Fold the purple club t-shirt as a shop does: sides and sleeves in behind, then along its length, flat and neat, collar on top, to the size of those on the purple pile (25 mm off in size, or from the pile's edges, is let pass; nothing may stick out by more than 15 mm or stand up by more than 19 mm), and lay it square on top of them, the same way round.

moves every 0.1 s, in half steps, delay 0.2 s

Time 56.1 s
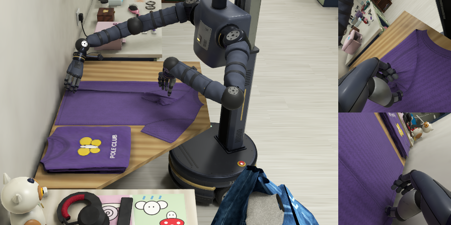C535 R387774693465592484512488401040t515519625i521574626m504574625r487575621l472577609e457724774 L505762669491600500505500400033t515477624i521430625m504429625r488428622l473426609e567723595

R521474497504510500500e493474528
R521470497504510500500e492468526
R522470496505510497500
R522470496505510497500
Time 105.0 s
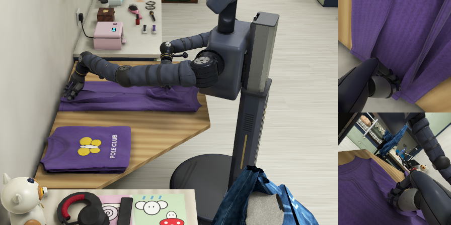C535 R505774701492586450512451414000t515540625i522550626m506550626r488547621l472549610e571743783 L384778674448563442504434425000t515460625i522447626m504449625r488453621l472451609e460718627

R500480482e489488505 L499492489504498498500
R500476482504502498500e486488504 L499490489505498497500
R500474480e486492502 L499490489507498497500
R500472476502502499500 L499490489506498495500
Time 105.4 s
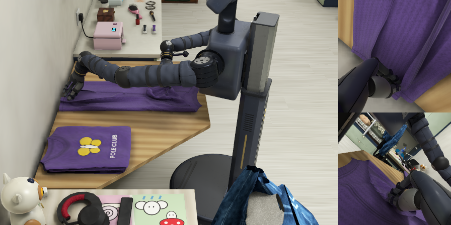C535 R505770698492587452511452413000t515540625i522550626m506550626r488547621l472549610e569741784 L385776672450565444504437423000t515460625i522447626m504449625r488453621l472451609e459718624

R500468471504502498500 L499490487506498495500
R499468470504504498500 L500488485507498497500
R500468467504504498500 L501488484507498497500e493490475
R501468464504504498500 L501490484508498494500
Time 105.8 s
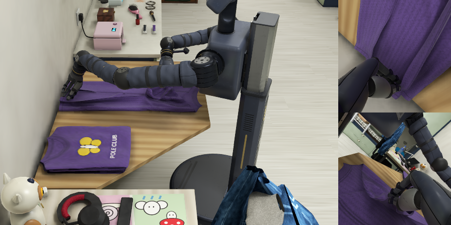C535 R504763692492588454508455411000t515540625i522550626m506550626r488547621l472549610e564740783 L385774670453570447503441420000t515460625i522447626m504449625r488453621l472451609e458717619

R500468462504504498500 L500490485509498496500
R499468461505504497500 L499490483509498496500
R499468456508504498500 L499490483511498495500
R498470453512504501500 L499490483511498495500
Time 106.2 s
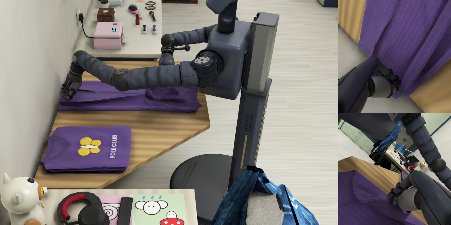C535 R504757684492590457505458410000t515540625i522550626m506550626r488547621l472549610e557739782 L385772667456575450503446416000t515460625i522447626m504449625r488453621l472451609e457716614

R499472450513504500500 L500492482511498495500
R499470450514504498500 L499492483511498495500
R499474450514504498500 L499494483510498493500
R499478450515504500500 L500494485508498494500
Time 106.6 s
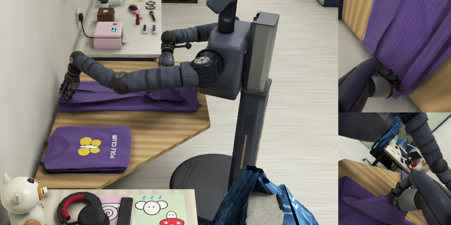C535 R504750674492594467502467406000t515540625i522550626m506550626r488547621l472549610e543736778 L385771663459580456502453412000t515460625i522447626m504449625r488453621l472451609e457716608

R499484450513504500500 L500496482509498496500
R501488451513504499500 L500496482509498496500
R500494453513504499500 L501498484509498496500
R501498455511504499500 L500498485510500498500
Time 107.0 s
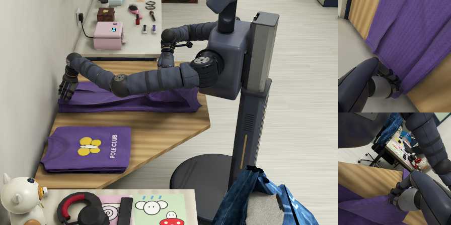C535 R504747663492597477499477403000t515540625i522550626m506550626r488547621l472549610e527731769 L385770660463585461501459409000t515460625i522447626m504449625r488453621l472451609e457717603

R501500460509504500500 L500500487508500498500
R503502463509504500500 L500500485508498498500
R502502466509502500500 L501500488507498497500
R501504469507502501500 L500500487505500497500
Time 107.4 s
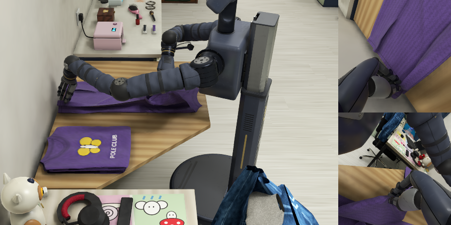C535 R504747654492599485496485401000t515540625i522550626m506551626r488547621l472549610e517729760 L385770657465588467502465406000t515460625i522447626m504449625r488453621l472451609e458718598

R501506473505502502500 L499500489504500500500
R501506479504502500500 L501500493504500500500
R501502488
hold
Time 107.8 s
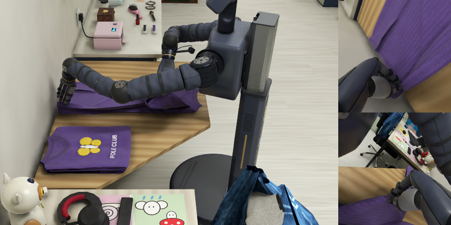C535 R504748649492599490495490401000t515541625i522550626m506551626r488547621l472549610e512727753 L385770654466589470501469405000t515460625i522447626m504449625r488453621l472451609e458719595

L500500500
hold
hold
hold
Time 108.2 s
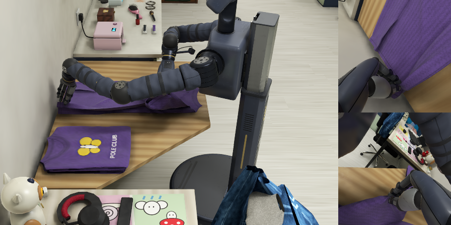C535 R504748648492599490495490401000t515541625i522550626m506551626r488547621l472549610e512727753 L385770654466589470501469405000t515460625i522447626m504449625r488453621l472451609e458719595

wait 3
R501496493503500501500 L499498498502500499500
R501490484504500500500 L500498496504500498500
R501486478506500499500 L501500493506500499500
R501486473506500499500 L500500491506500499500
R502488471504500500500 L499498489506498499500
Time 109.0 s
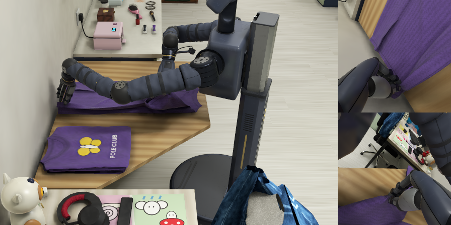C535 R504747646492599492495492400000t515541625i522550626m506551626r488547621l472549610e509725749 L385770654467590472501471404000t515460625i522447626m504449625r488453621l472451609e459719594

R501488469507500501500 L500498487508498498500
R502492466507500501500 L500498487508500498500
R502496462507500501500 L500498487508500498500
R501500464e482480462 L500502487510500498500
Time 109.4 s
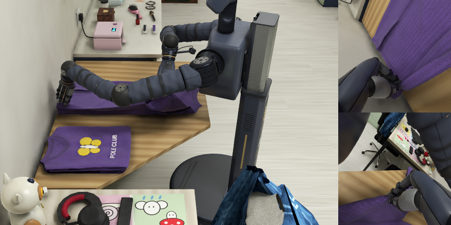C535 R504744640492600497495497400000t515541625i522550626m506551626r488547621l472549610e504721740 L385770651467592477502476403000t515460625i522447626m504449625r488453621l472451609e460720591

R502504466501500502500e486472474 L500504485511500499500
R503510468500500504500e487466477 L500504485509500500500
R503514468e488462479 L501506484508500498500
R500516471499500503500e491466485 L502508486508500498500
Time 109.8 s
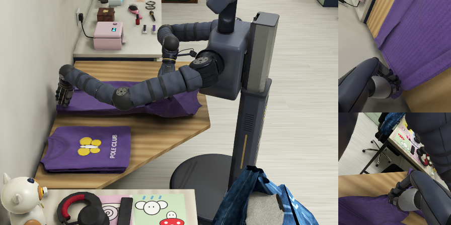C535 R504745632491600500495500400000t515541625i522550626m506551626r488547621l472549610e500715733 L385770649468593483501483401000t515460625i522447626m504449625r488453621l472451609e461722586

R500516476e492466484 L499508487506500499500
R502516481499500503500e494472487 L500508491504500500500
R502514486e496482491 L501508493504500498500
Re498492492
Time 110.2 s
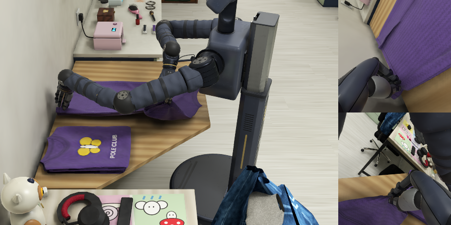C535 R504749626489599500495500400000t515541625i522550626m506551626r488547621l472549610e498707729 L385772646469594488501488401000t515460625i522447626m504449625r488453621l472451609e462723584

R501502497
R500500500
hold
hold
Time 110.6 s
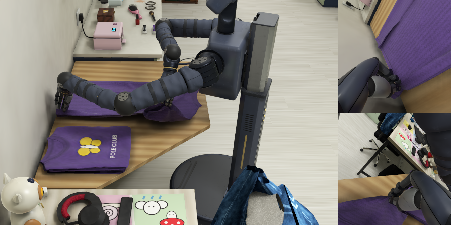C535 R504750625488599500495499400000t515541625i522550626m506551626r488547621l472549610e498707728 L385773645470595489501489401000t515460625i522447626m504449625r488453621l472451609e462724584

hold
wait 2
R499494507497500499500 L502496504498500501500
R499490516 L501494506496500502500
R499486521497500499500 L501494511496500502500
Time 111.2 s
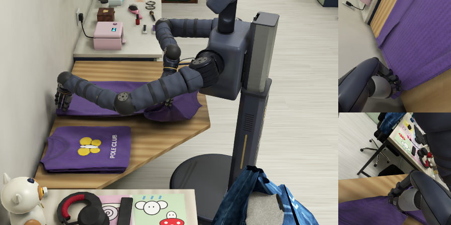C535 R504750625488599499495498400000t515541625i522550626m506551626r488547621l472549610e498707729 L385773645469595489501489401000t515460625i522447626m504449625r488453621l472451609e462724584

R497486521495500498500 L501494511495500503500
R497486521495500498500 L500494509495500503500
R498486523495500498500 L501494511495500503500
R497486526495500498500 L501492511495500503500
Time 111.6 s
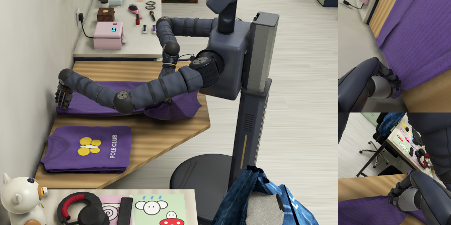C535 R503747630489599496495495400000t515541625i522550626m506551626r488547621l472549610e500707735 L385771647468594486502485401000t515460625i522447626m504449625r488453621l472451609e462723585

R496488530495500498500 L500492513494500501500
R496488530495500498500 L500494513494500501500
R497490532495500498500 L500496515493500503500
R496492535495500498500 L501496513493502503500
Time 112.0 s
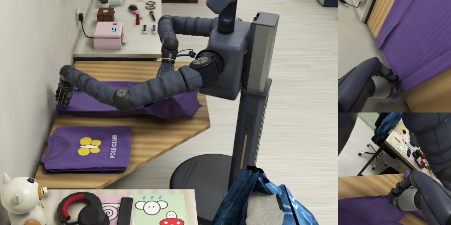C535 R503744636490599491495491401000t515541625i522550626m506551626r488547621l472549610e503708743 L385770650467592481502481402000t515460625i522447626m504449625r488453621l472451609e461721588

R497492537492498497500 L501496513492502502500e493486514
R498492538491498500500 L500496515492500502500
R497494541491498500500 L500496515492500502500
R498496543491498500500 L500498515490500502500
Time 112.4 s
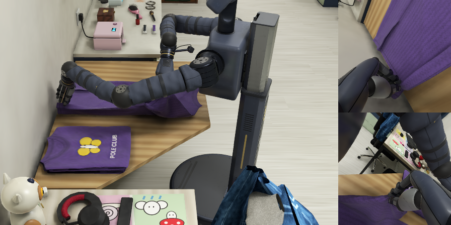C535 R502742643491599486496485401000t515541625i522550626m506551626r488547621l472549610e508710753 L385769653465591476501475403000t515460625i522447626m504449625r488453621l472451609e459719591

R498496543491498500500 L500498515490500502500
R498498543489496501500 L500498515492502502500
R497500546489496501500 L500498515492502502500
R497502546488498499500 L501500517490500502500
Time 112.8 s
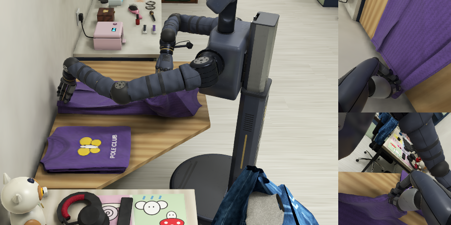C535 R502741652491597478498478403000t515540625i522550626m506551626r488547621l472549610e516714764 L385769656464588470501468405000t515460625i522447626m504449625r488453621l472451609e458718595

R497504546487498500500 L499502516490500502500
R500512547487498500500 L500502518491500504500
R500516547487498500500e559524541 L500502515491500504500
R499518545487498501500 L501504517491502504500
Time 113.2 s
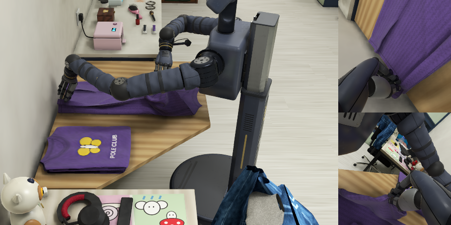C535 R501742662492595469499469405000t515540625i522550626m506551626r488547621l472549610e527721774 L385769659462585464502462408000t515460625i522447626m504449626r488453621l472451609e457717600

R496520544487498501500 L500504515490500502500
R497522541488498499500 L500506515490500502500
R497522541488498499500 L500504515491500504500
R500524538489498501500 L500506515491502504500
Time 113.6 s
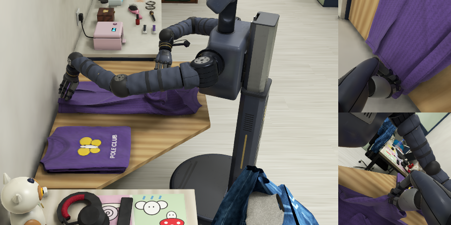C535 R501747671492591460501460409000t515540625i522550626m506551626r488547621l472549610e540726780 L385770662460581458503455411000t515460625i522447626m504449626r488453621l472451609e457716606

R499526536489498501500 L500506513490502502500
R498530534489498501500 L500508515490502502500
R497530532489498501500 L501508513491502504500
R498532529489498501500 L501508513493502503500
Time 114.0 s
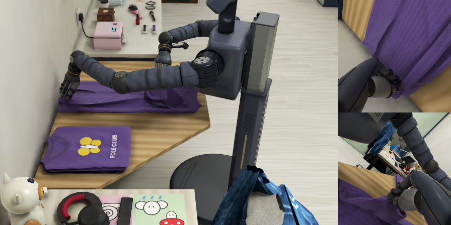C535 R500752679492587452503452412000t515540625i522550626m506551626r488547621l472549610e551732783 L385771665457577453503449414000t515459625i522447626m504449626r488453621l472451609e457716611

R499532527489498501500 L501508511492502502500
R499532527491498500500 L501508511492502502500
R500532524491498500500 L501508511492502502500
R500530520492498502500 L501508511493502503500
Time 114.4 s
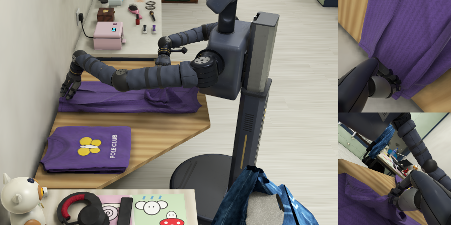C535 R500759685492583445504445416000t515540625i522550626m506551626r488547621l472549610e558737783 L385773668455573449503444417000t515459625i522447626m504449626r488453621l472451609e458716616

R500530518494498501500 L500508509493500503500
R499528516496498502500e513508499 L500510509495500503500
R500528513495498503500e511508499 L502510508495502503500
R501528513494498501500 L501510506495502503500
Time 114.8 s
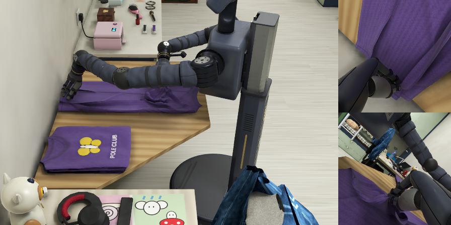C535 R500765689492580441506441420000t515540625i522550626m506551626r488547621l472549610e563740783 L385774670454570445503440420000t515459625i522447626m504449626r488453621l472451609e458717621

R501526511496498500500 L501508506495500503500
R498522510496498502500 L501508506495500503500
R500524509 L500508504495500503500
R501522506496500500500 L500508504495502503500
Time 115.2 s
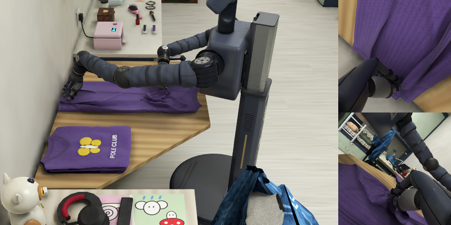C535 R500771691492578437508438422000t515540625i522550626m506551626r488547621l472549610e565743782 L385776671452567443504437423000t515459625i522447626m504449626r488453621l472451609e459717624

R501518506 L501506502
R500510504498498501500 L501504502498500501500
hold
R499502498500500500500
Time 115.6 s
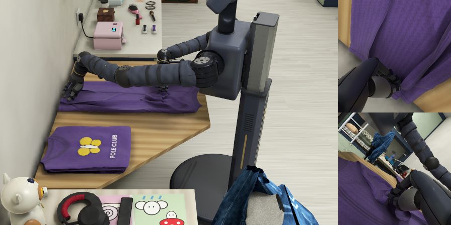C535 R500774693493576436508436423000t515540625i522550626m506551626r488547621l472549610e566745781 L385778671451564441504434425000t515459625i522447626m504449626r488453621l472451609e460718626

hold
R502500499m499490494
R501498502t504526487i498488494m499496496r499506501l499505500 L500496500506500499500
Rt501503496i499507500m498509499r500510500l498513501 L500494500511500499500t505462479
R499500503t501485500i499517500m499514500r499522502l500519500 L499492498513498499500t503473487i498514494m500503497r499495501l499495501
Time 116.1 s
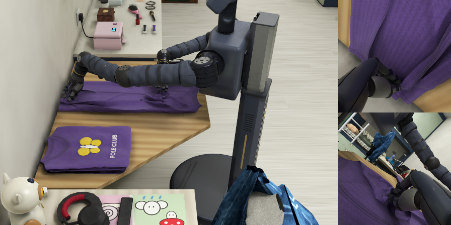C535 R500775693493576436508436423000t514540625i522550626m506551625r488547621l472549610e566745781 L385778672451565442504435424000t515459625i522447626m504449626r488453621l472451609e459718625

R500500504t501482500i499517500m499514500r500517500 L500492500514498498500t501497496i499497498m500491499r500489501l499486501
R500500504t500482501i499514499m500512500 L499492503516498497500t500515500i499486500m500487500r499480501l500480500
R500500504t500493500i500505499m500506500r501503499l501505499 L501494502519498498500t500518500i499484499m500487500r500483500l501485500
R500500504t500499500i500501500 L501494502519498498500t500518501i499486499m500489500r501489499
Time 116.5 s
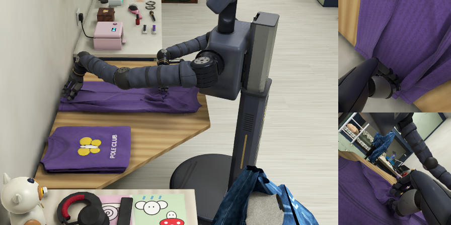C535 R500775693493576436508436423024t515527624i521567626m504565625r487568622l472568610e566745781 L385776672452571448504443418000t515459623i522444626m504443625r487445622l471442610e458718620

Rm500500501 L500496500519498498500t500507500i500495499m500494500l501496500
R500500504l500501500 L499496503519500498500t500501500
R501500506 L501496502519500498500e498502472
R500496515506502499500 L502496504516500497500i500501500
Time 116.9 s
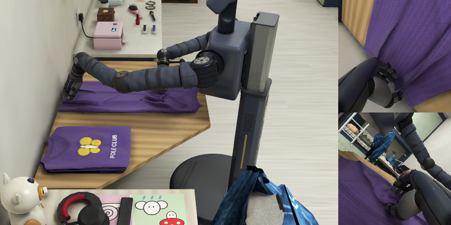C535 R500775694493576436508436423031t515524624i521570625m504570625r488569622l473571609e566745781 L385775673454578458505455411032t515477624i521430625m504431625r488431621l472429610e458720614

R498492525513502499500 L501496506513500499500
R497488532515502500500 L502494508514500498500
R497484532519504498500 L504492509518502496500
R497480526521506497500 L505490506521502497500
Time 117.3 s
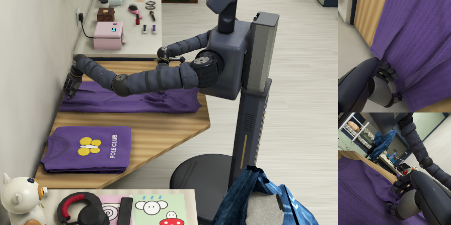C535 R500774698492580440507441420030t515524624i521570625m504569626r488569622l473572609e567741783 L385775675456583467504465406030t515476624i521431625m504431625r488430621l473428610e458720610

R495476518522508496500 L505488502521502497500
R494472511522510496500 L506484499522502494500
R495470509522510496500e490460516 L508480498522502494500
R496468506521508497500 L511480495520502495500
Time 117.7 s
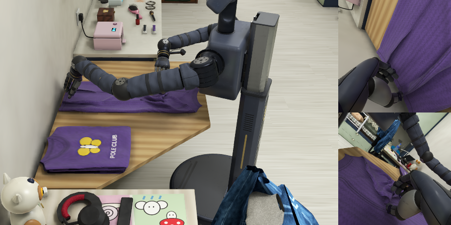C535 R499770704492589454501454411030t515524624i521570625m504569626r488569622l473572609e567734787 L386772676458589481502480402030t515476624i521431625m504431625r488430621l473428610e459722604

R495468504521506497500 L512480492517504494500
R494472501517506499500 L510480493515504495500
R496476500513506499500 L508482494512502497500
R500486500508504498500 L504490494507500497500
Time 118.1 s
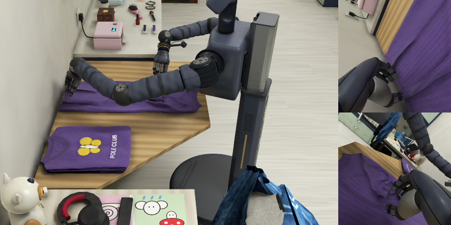C535 R498763706492595469495469405030t515524624i521570625m504569626r488569622l473572609e564727789 L389768676461592495499494400030t515476624i521431625m504431625r488430621l473428610e459724597

R500494500 L504496498
hold
hold
L497500495503502501500
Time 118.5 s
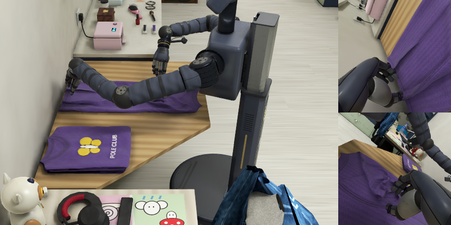C535 R497761706492596474492474404030t515524624i521570625m504569626r488569622l473572609e563725789 L390766675463593499498499400030t515476624i521431625m504431625r488430621l473428610e460724596

L495500489506504499500
L494502483508504498500
L493504481509506500500
L493504481512508501500
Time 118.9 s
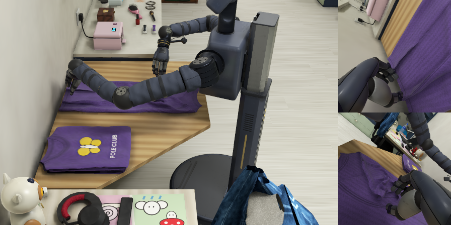C535 R497761706492596474493474404030t515524624i521570625m504569626r488569622l473572609e563725789 L389766674463593503496502400030t515476624i521431625m504431625r488430621l473428610e460725594

L493506481513508500500
L491510480514508498500
L490510483514508498500
L490512489515508500500
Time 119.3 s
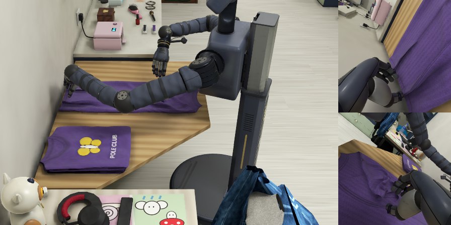C535 R497761706491596474493473404030t515524624i521570625m504569626r488569622l473572609e563725789 L387768670463592513491511401030t515476624i521431625m504431625r488430621l473428610e462728592

L492514493513508500500
L491520495
L493524499502502499500
L494526501
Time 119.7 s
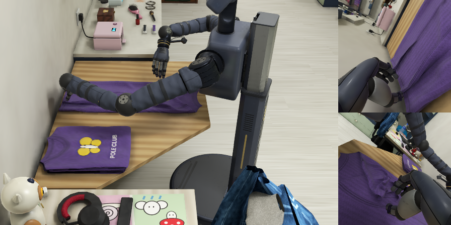C535 R497761706491596474493473404030t515524624i521570625m504569626r488569622l473572609e563725789 L385770668465590525485521403030t515476624i521431625m504431625r488430621l473428610e463732593

L494526501e501500511
L496524500
L496518500
L498512505
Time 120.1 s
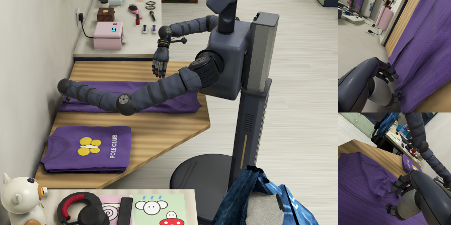C535 R497761706491596474493473404030t515524624i521570625m504569626r488569622l473572609e563725789 L384776668466591525485521403030t515476624i521431625m504431625r488430621l473428610e463732596

L500502513
L500500518
L500498518
L500500518
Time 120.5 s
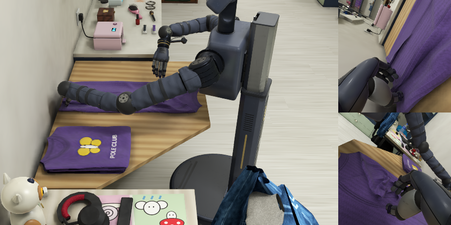C535 R497761706492596474493474404030t515524624i521570625m504569626r488569622l473572609e563725789 L384778670466590525485521403030t515476624i521431625m504431625r488430621l473428610e462732599

L500500520
L499500522
L499500522
L499500522
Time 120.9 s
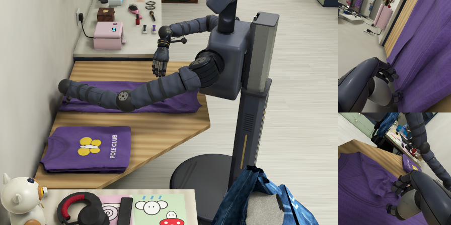C535 R497761706492596474493474404030t515524624i521570625m504569626r488569622l473572609e563725789 L383778674466591525485521403030t515476624i521431625m504431625r488430621l473428610e462732603

L499498522
L499496522
L501498522
L500498518
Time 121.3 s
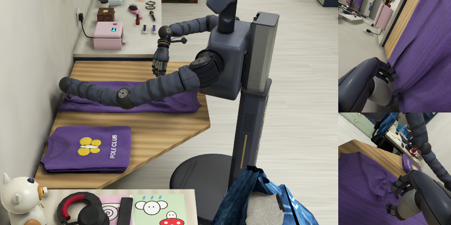C535 R497761706492596474493474404030t515524624i521570625m504569626r488569622l473572609e563725789 L383778679466591525485521403030t515476624i521431625m504431625r488430621l473428610e461731607

L500498518
L500498518
L500498513
L500492504
